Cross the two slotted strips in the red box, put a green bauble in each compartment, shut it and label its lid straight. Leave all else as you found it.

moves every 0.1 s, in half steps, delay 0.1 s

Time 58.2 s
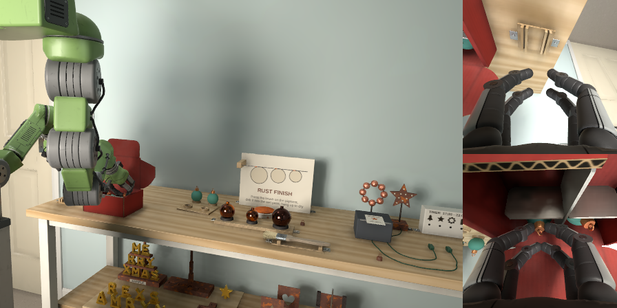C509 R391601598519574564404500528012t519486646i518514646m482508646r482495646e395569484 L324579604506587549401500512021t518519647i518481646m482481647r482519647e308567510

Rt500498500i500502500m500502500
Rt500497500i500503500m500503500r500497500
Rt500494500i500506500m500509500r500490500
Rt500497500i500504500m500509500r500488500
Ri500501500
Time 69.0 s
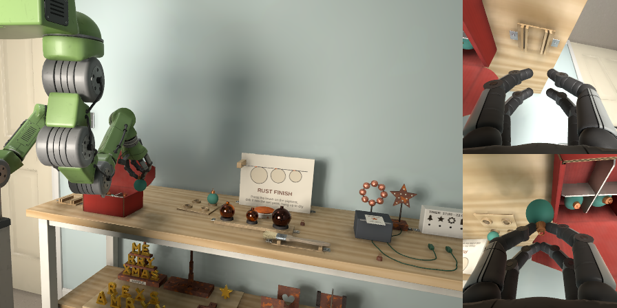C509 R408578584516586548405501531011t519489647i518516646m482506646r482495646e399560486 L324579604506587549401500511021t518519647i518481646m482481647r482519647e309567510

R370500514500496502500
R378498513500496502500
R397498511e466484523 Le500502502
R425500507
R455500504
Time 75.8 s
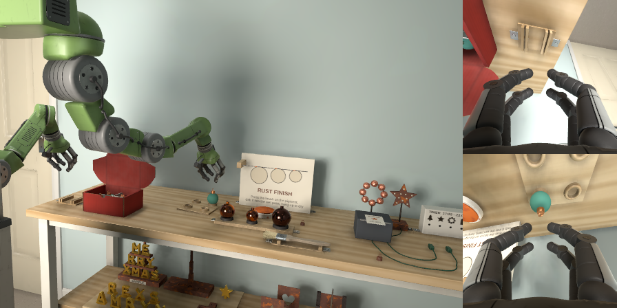C509 R481585615524587544412500547023t519480646i518520647m482519647r482481647e430542519 L325579604506587549401500512021t518519647i518481646m482481647r482519647e309568510

hold
R498498498
R500506500t500494500i500505500m500506500r500494500
R501522506
R501536510t500496500
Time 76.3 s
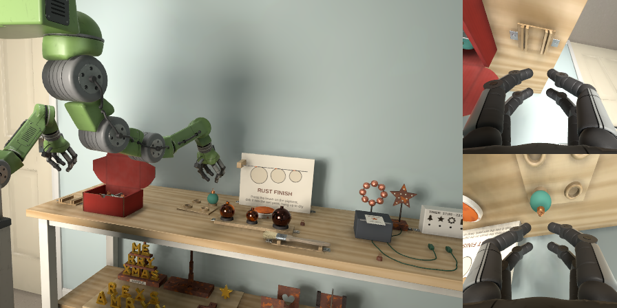C509 R481586615524587544412500547028t519477646i518522647m482522647r482478647e430542520 L325579604506587549401500512021t518519647i518481646m482481647r482519647e309568510

R501542510
R501538510i500501500
R501532506
R502524504
R500522502
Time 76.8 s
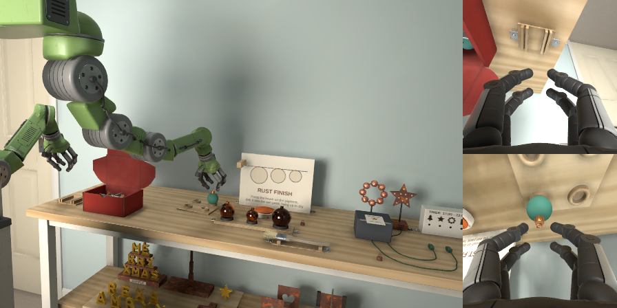C509 R482596618524587544412500547034t519475646i518525647m482525647r482475647e430542522 L325579604506587549401500512021t518519647i518481646m482481647r482519647e309568510

R500516502
hold
hold
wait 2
Rt500505500i500495500m500495500r500505500
hold
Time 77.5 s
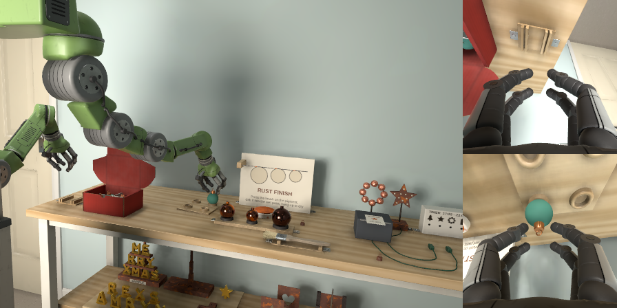C509 R482599618524587544412500547034t519475646i518525647m482525647r482475647e431542522 L325579604506587549401500512021t518519647i518481646m482481647r482519647e309568510

Rt500505500i500495500m500495500r500505500
Rt500505500i500495500m500495500r500505500
Rt500505500i500495500m500495500r500505500
Rt500505500i500495500m500495500r500505500
Rt500505500i500495500m500495500r500505500
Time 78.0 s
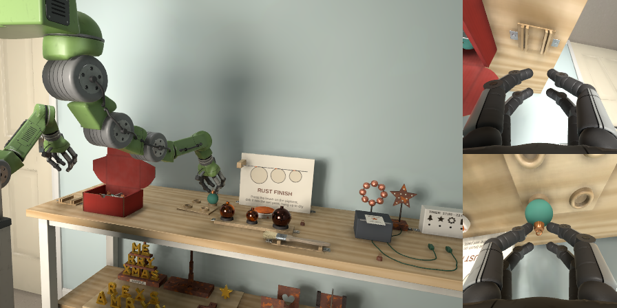C509 R482599618524587544412500547018t519483646i518518647m482518647r482482647e431542522 L325579604506587549401500512021t518519647i518481646m482481647r482519647e309568510

Rt500505500i500495500m500495500r500505500
Rt500499500i500499500m500495500r500505500
Ri500500499m500495500r500505500
Rm500495500r500505500
Rm500495500r500505500
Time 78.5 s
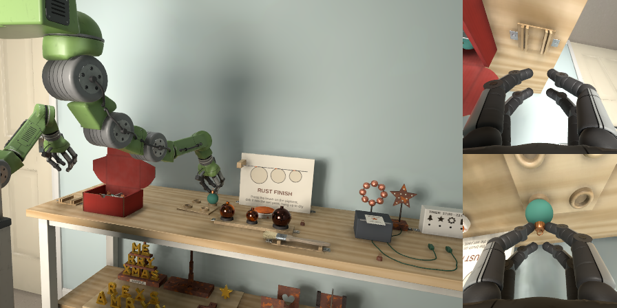C509 R482599618524587544412500547015t519485647i518515647m482511647r482489647e431542522 L325579604506587549401500512021t518519647i518481646m482481647r482519647e309568510

Rm500495500r500505500
Rt500504499i500495499m500496498r500504498
Rt500508497i500489496m500491495r500509495
Rt500511496i500485494m500487493r500513493
Rr500512494
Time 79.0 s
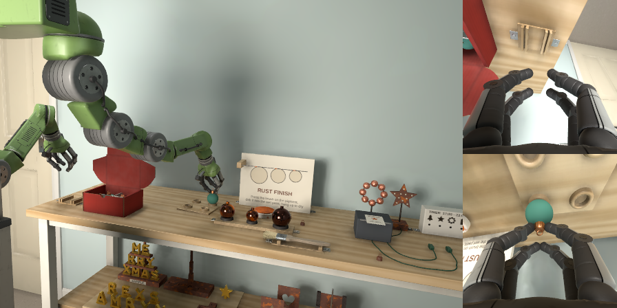C509 R482599618524587544412500547013t519486646i518514646m482506646r482494646e431542522 L325579604506587549401500512021t518519647i518481646m482481647r482519647e309568510

Ri500486495
hold
hold
hold
hold
R500486498
